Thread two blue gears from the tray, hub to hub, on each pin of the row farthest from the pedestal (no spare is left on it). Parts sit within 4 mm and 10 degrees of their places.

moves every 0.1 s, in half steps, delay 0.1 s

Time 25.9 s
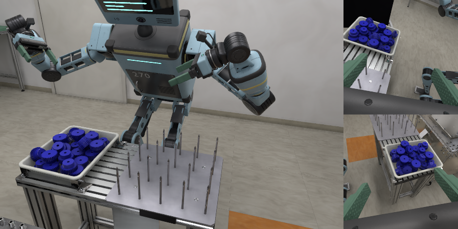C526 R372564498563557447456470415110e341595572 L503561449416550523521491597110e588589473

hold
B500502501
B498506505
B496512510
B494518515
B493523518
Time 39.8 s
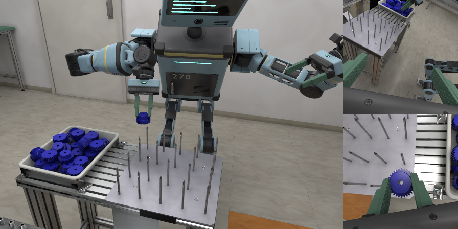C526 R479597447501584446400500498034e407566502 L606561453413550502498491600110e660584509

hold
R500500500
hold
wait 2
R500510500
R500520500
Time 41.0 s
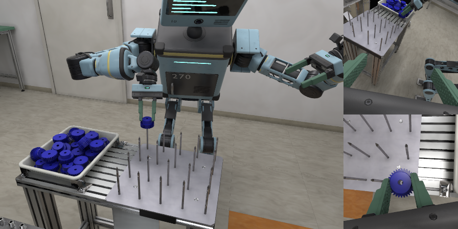C526 R481603449502584446400501497034e407569502 L606561453413550502498491600110e660584509

R500542500
R500558500e500524506
R500570500e502530507
R502574501e502534507
R502568501
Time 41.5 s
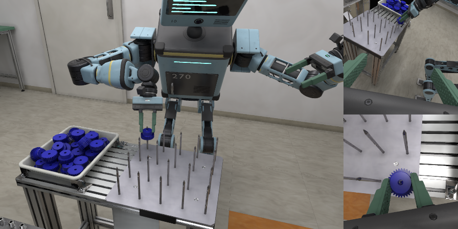C526 R481617449502584446400501497034e407576503 L606561453413550502497491600110e660584509

R502550501
R503532500
R501516498500500500500
R501506498500500500510
R500504500500500500509
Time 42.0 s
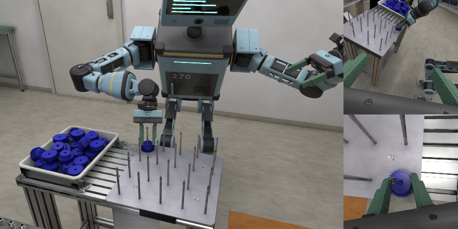C526 R481628449502584446400501498034e407582504 L606561453413550502498491600110e660584509

hold
hold
hold
hold
R500486506
R499464513
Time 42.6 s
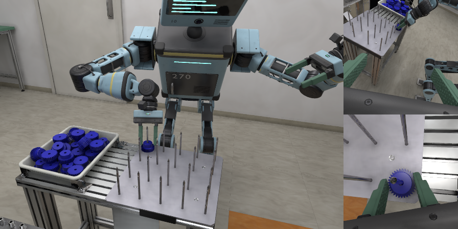C526 R481628449502584446400501498043e407582504 L606561453413550502498491600110e660584509

R498434517
R494414522500502500500e491454498
R477408517501514498500e489446501
R452416503502524501516
R425448482502526501500
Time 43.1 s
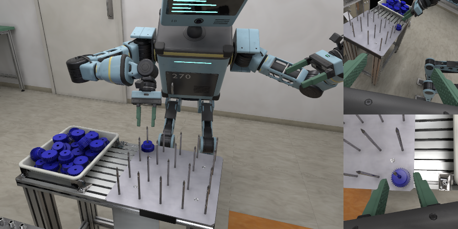C526 R478608453499584446400501504043e405573504 L606561453413550502498491600110e660584509

R405480463500526500500
R396500455500524500500
R396504452500522500500
R398504453500522500500e477492533
R398502453500524500500e482492527
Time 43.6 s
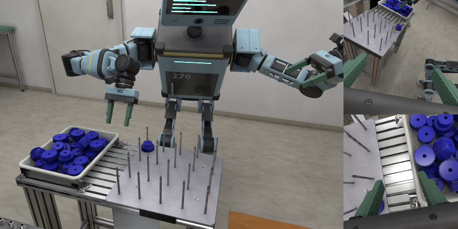C526 R451604442487585448404501527059e397569514 L606561453413550502497491600110e660584509

R396502455499524502500e487496521
R396504455500522503500e490496515
R398504453502522501500
R399502454500522500500
R403500456497520500500
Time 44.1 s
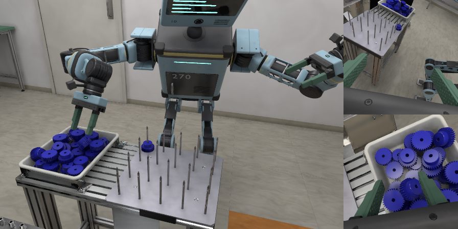C526 R423605429475585453412500547059e394568518 L606561453413550502497491600110e660584509

R412502461499520502500
R434502469499516502500
R457502479499510502500
R479500490
hold
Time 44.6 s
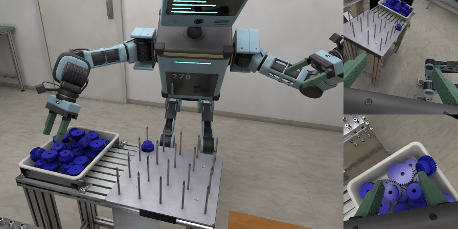C526 R405606421469585457419500559059e395568517 L606561453413550502497491600110e660584509

hold
hold
R497520495
R494540489
R492554488
R491558486e504514498
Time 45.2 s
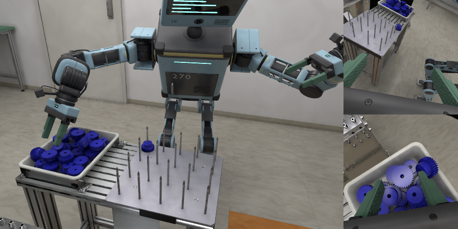C526 R404610420469584457419500559059e395570516 L606561453413550502497491600110e660584509

R491550489
R494532492498500499500
R498518496
hold
R500502500
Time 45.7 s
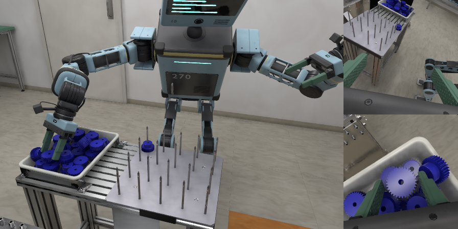C526 R402621417469584456419501559059e397573515 L606561453413550502498491600110e660584509

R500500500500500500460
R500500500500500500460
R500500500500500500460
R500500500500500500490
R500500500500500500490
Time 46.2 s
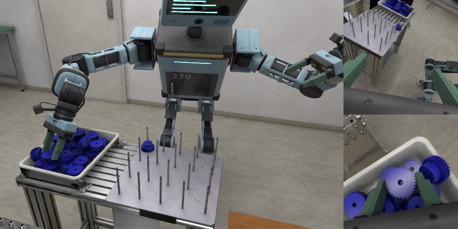C526 R402621417469584456419501559049e397573515 L606561453413550502498491600110e660584509

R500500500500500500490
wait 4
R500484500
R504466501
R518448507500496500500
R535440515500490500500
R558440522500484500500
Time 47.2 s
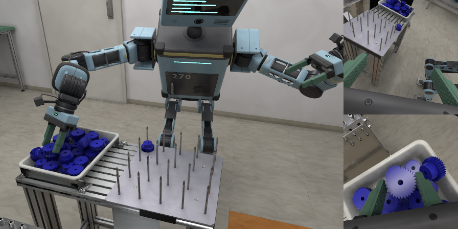C526 R405613418470584455418501557050e396571515 L606561453413550502498491600110e660584509

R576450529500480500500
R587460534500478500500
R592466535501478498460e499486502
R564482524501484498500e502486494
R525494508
